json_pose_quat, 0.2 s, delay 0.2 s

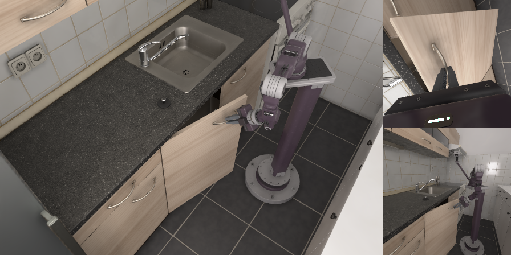R 382 70 55, 53 -53 -66, -32 59 -74, 8. Camera 700 1021 1206, -9 -63 -77, -99 14 0
{"arm": {"position": [0.382, 0.070, 0.055], "rotation": [0.196, -0.263, 0.871, -0.365], "gripper": 0.008}}

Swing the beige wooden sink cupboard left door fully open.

{"arm": {"position": [0.360, 0.141, 0.053], "rotation": [0.235, -0.212, 0.877, -0.360], "gripper": 0.000}}
